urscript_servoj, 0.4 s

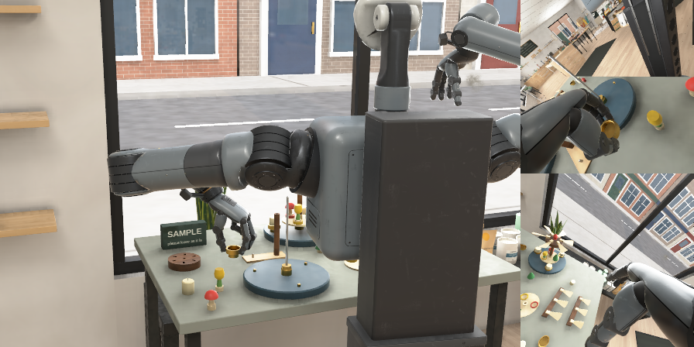R joints 35 111 -2 122 102 -77 41, 492 -322 454, 0 0 -100, 100 0 0, 96, tips 17 -13 122, 29 106 123, 6 107 125, -18 107 121. L joints 41 73 -48 106 116 -76 -81, 474 237 86, 1 0 -100, 39 92 0, 32, tips 17 -22 124, 26 -70 125, 6 -70 125, -13 -42 57. Torso joints 675. Base. Camera -1096 447 670, 96 -17 -24, -17 -98 1
servoj([0.6150, 1.9307, -0.0287, 2.1327, 1.7839, -1.3463, 0.7147]) # right
rq_move(0) # right
set_thumb([0.017, -0.013, 0.122]) # right
set_index([0.029, 0.106, 0.123]) # right
set_middle([0.006, 0.107, 0.125]) # right
set_ring([-0.018, 0.107, 0.121]) # right
servoj([0.7198, 1.2772, -0.8327, 1.8427, 2.0161, -1.3279, -1.4083]) # left
rq_move(171) # left
set_thumb([0.017, -0.022, 0.124]) # left
set_index([0.026, -0.070, 0.125]) # left
set_middle([0.006, -0.070, 0.125]) # left
set_ring([-0.013, -0.042, 0.057]) # left
set_torso([0.675])
set_base([0.000, 0.000, 0.0000])

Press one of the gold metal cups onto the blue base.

servoj([0.6195, 1.9187, -0.0284, 2.1338, 1.7751, -1.3559, 0.7179]) # right
servoj([0.7327, 1.2584, -0.8706, 1.9664, 1.9640, -1.2267, -1.2468]) # left
rq_move(212) # left
set_thumb([0.018, -0.038, 0.120]) # left
set_index([0.025, -0.062, 0.123]) # left
set_middle([0.006, -0.061, 0.122]) # left
set_ring([-0.013, -0.041, 0.058]) # left
set_base([0.000, 0.000, -0.0001])
